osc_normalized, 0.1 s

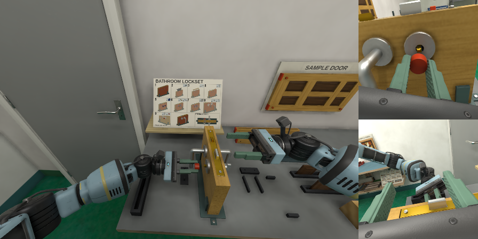R 441 -165 1128, 0 100 -1, 100 0 -1, 75. L 459 -49 980, 2 -100 -1, -94 -2 -35, 25. Base. Head 2 35. Camera 138 3 1431, 82 3 -57, 3 -100 0

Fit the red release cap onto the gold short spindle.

[0.000, 0.000, 0.000, 0.000, 0.000, 0.000, -0.36, 0.000, 0.000, 0.000, 0.000, 0.000, 0.000, 0.98, 0.000, 0.000, 0.000, 0.000, 0.000]
